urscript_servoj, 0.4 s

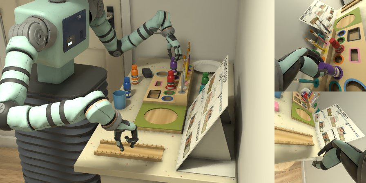R joints 16 56 -1 100 106 -88 -12, 453 -360 121, 0 0 -100, 63 77 0, 12, tips 13 22 104, 13 57 106, 5 36 62. L joints 7 31 28 116 97 -120 10, 394 392 133, 0 0 -100, -85 53 0, 20, tips 12 -23 105, 18 -56 105, 3 -56 105. Torso joints 269. Base. Camera 843 -1239 780, -33 84 -44, 94 35 -3
servoj([0.2715, 0.9840, -0.0202, 1.7452, 1.8476, -1.5276, -0.2076]) # right
rq_move(218) # right
set_thumb([0.013, 0.022, 0.104]) # right
set_index([0.013, 0.057, 0.106]) # right
set_middle([0.005, 0.036, 0.062]) # right
servoj([0.1298, 0.5387, 0.4890, 2.0232, 1.7004, -2.0890, 0.1727]) # left
rq_move(191) # left
set_thumb([0.012, -0.023, 0.105]) # left
set_index([0.018, -0.056, 0.105]) # left
set_middle([0.003, -0.056, 0.105]) # left
set_torso([0.269])
set_base([0.000, 0.000, 0.0000])

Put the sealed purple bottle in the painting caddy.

rq_move(219) # right
set_thumb([0.013, 0.022, 0.105]) # right
set_index([0.012, 0.056, 0.106]) # right
set_middle([0.005, 0.037, 0.063]) # right
servoj([0.1345, 0.5400, 0.4863, 2.0189, 1.6984, -2.0881, 0.1725]) # left
rq_move(238) # left
set_thumb([0.013, -0.033, 0.102]) # left
set_index([0.018, -0.049, 0.103]) # left
set_middle([0.004, -0.051, 0.103]) # left
set_base([0.000, 0.000, -0.0001])
